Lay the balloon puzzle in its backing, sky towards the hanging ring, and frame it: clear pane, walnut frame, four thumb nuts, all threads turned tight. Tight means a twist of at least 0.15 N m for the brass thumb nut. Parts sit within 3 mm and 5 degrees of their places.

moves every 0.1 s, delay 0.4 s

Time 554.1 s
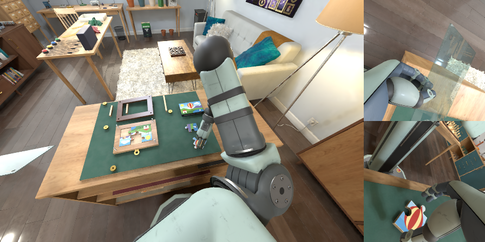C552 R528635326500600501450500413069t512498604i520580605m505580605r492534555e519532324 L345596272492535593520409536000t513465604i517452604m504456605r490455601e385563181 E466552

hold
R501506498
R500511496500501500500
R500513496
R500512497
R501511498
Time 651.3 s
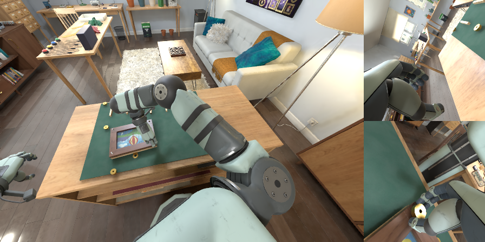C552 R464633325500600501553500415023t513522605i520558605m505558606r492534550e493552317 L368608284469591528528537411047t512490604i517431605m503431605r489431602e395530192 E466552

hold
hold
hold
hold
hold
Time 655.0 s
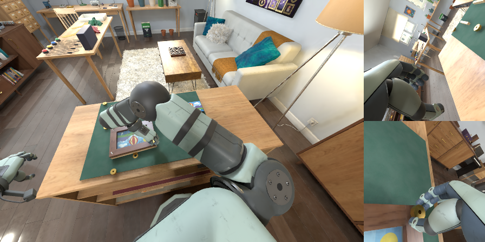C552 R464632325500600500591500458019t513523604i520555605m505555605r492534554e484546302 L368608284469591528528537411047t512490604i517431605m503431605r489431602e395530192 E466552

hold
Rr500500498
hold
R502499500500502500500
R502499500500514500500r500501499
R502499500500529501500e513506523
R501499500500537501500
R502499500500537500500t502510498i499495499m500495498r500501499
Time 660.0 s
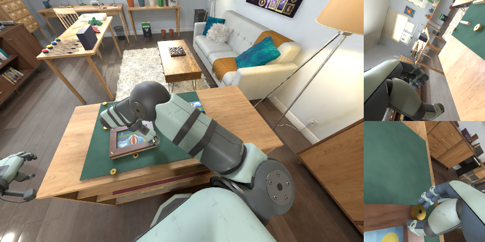C552 R464633325500600501590500457029t513518605i520560605m506560605r492534555e484546302 L368608284469591528528537411047t512490604i517431605m503431605r489431602e395530192 E466552

Rt500505499i499497499m499497499
R501500500500502501500t501510497i499495498m499495497r500500498
R502500500500516500500t501513496i499492498m499492497
R502499499500530500500r500500498
R501499499500537500500i499492498r500500498
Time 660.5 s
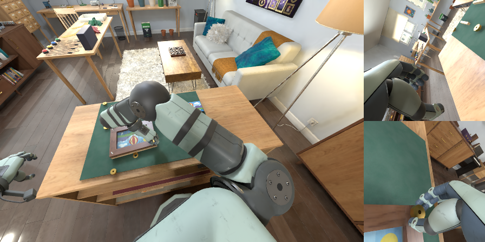C552 R464632325500600501590500457021t513522605i520555606m506556606r492534555e483546302 L368608284469591528528537411047t512490604i517431605m503431605r489431602e395530192 E466552

R501499500500535500500t501509498i499494499m500495499
R502499499500522500500t500503500i499498500m500498500r499500500
R502499499500508501500t500499500i499500500m500500499r500500501
R501499499i500501500
Rt501499499m500501499
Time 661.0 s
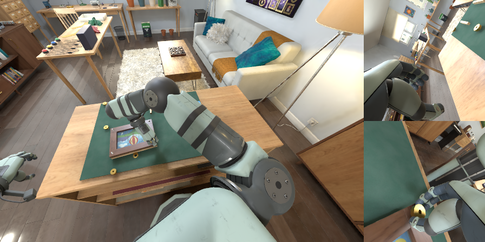C552 R464633325501600501563500423018t513523604i521554605m505555605r492534552e489549311 L368608284469591528528537411047t512490604i517431605m503431605r489431602e395530192 E466552

Rt501499500i500501500m500501500
Rt500497500i500503499m500503500
Rt500494500i500508499m500507500r500500501
Rt500493500i499510499m500508500r500500502
Ri500507500
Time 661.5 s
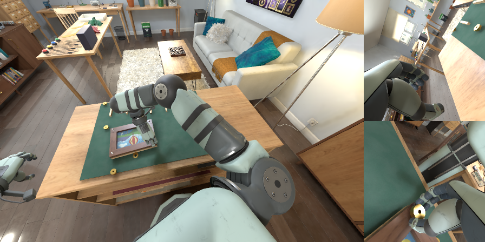C552 R464632325500600500553500415023t512521604i521556606m505557605r492534553e493551317 L368608284469591528528537411047t512490604i517431605m503431605r489431602e395530191 E466552

Ri500502500
hold
Rr500500501
hold
hold
hold
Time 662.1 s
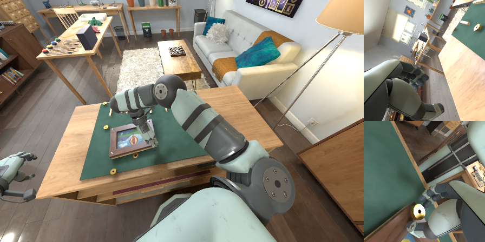C552 R464632325500600500553500415038t512514604i520565605m505565605r492534555e493551317 L368608284469591528528537411047t512490604i517431605m503431605r489431602e395530191 E466552

hold
R502500499
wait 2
R502496500500478500500e481489475
R502492500500455500500
R501489498500453500500
R501493498500473500500
R503498501500491500500
R503501502
hold
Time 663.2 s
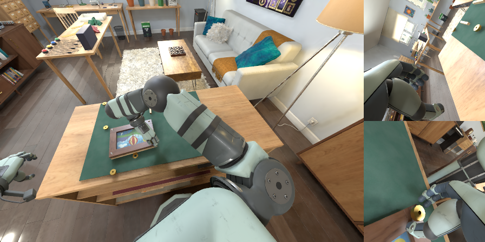C552 R464631325500600500578500437039t512514604i520565605m505565605r492534556e487546307 L368608284469591528528537411047t512490604i517431605m503431605r489431602e395530191 E466552

hold
hold
hold
hold
R501499500
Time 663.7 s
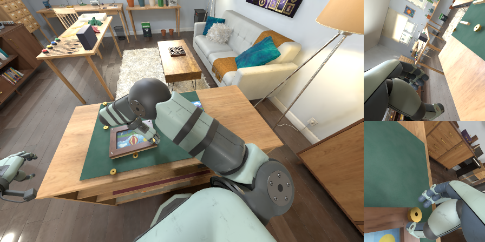C552 R464630325500600500591500458039t512514604i520565605m505565605r492534556e484544301 L368608284469591528528537411047t512490604i517431605m503431605r489431602e395530191 E466552

hold
hold
hold
hold
hold
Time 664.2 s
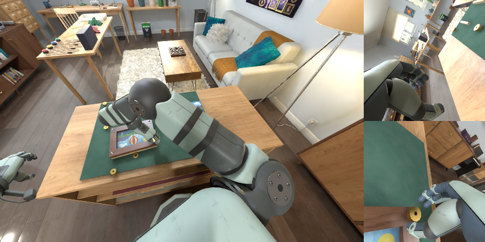C552 R464629325500600500591500458039t512514604i520565605m505565605r492534556e484544301 L368608284469591528528537411047t512490604i517431605m503431605r489431602e395530192 E466552

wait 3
R503506499t500503500i500497500m501497500
R503511499t500505500i500495500m501495500
R502508499
Rt500504500i500496500m500495500
R502500499t500504500i500496500m500495500
Ri500496500m500495500
Rt500504500i500496500m500495500
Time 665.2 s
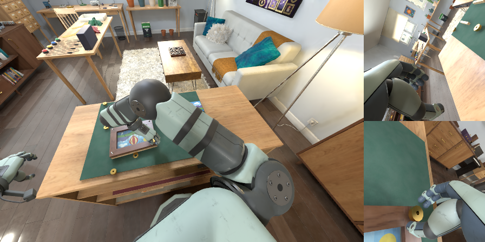C552 R464632325500600500591500458034t513516604i520563605m505563605r492534556e484545302 L368608284469591528528537411047t512490604i517431605m503431605r489431602e395530192 E466552

Rt500504500i500496500m500495500
Rt500499500i500496500m500497500
Ri500496500m499500500
Rt500502499i499500500m500498499
Rt501508498i499498499m500496498r500500499
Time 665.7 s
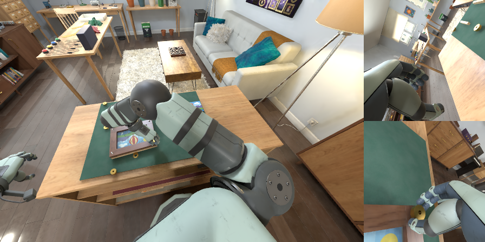C552 R464633325500600500591500458023t513520604i520557605m506556605r492534556e484545302 L368608284469591528528537411047t512490604i517431605m503431605r489431602e395530192 E466552

R501500501t501511498i499497499m500494498r500500497
hold
Ri499496499
Rt501510498i499495499m500494498r500500498
Rr500500498
Rm500493498r500500498
R501500500500509500500t501512497i499494498m499492497r500500498
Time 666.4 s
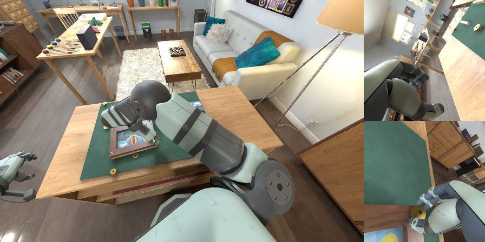C552 R464633325500600500591500458019t513522604i520554605m505555605r492534553e484546302 L368608284469591528528537411047t512490604i517431605m503431605r489431602e395530192 E466552

R501500500500524500500r500500498
R502500500500534501500r500500498
R502500499500538501500r500501498
R502500499500530500500t501506499i500497499m500496499r500500499
R502499500500515500500t501500500i500500501m501500500r500500501
Rt500499500i500501500m500501500
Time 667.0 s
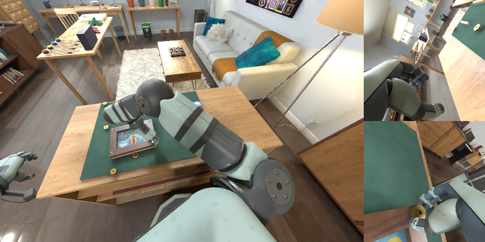C552 R464633325500600500579500438019t512523604i520554605m505554605r492534550e485547306 L368608284469591528528537411047t512490604i517431605m503431605r489431602e395530192 E466552

Rt501499500i500501500
Rm500500499
Rt501499500i500501500m500501500
Rt500495500i500506500m500505500
Rt500492500i500510500m500510500r500499503
